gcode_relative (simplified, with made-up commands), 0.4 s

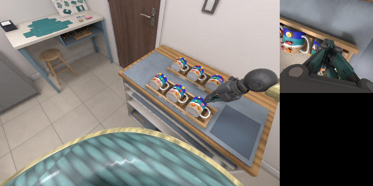R 613 -100 921, 10 38 -92, -21 -90 -39, 0. Base. Camera 114 38 1440, 52 31 -80, 52 -86 0

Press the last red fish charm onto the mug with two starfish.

G91 G1 X-0.3 Y1.6 Z-3.6
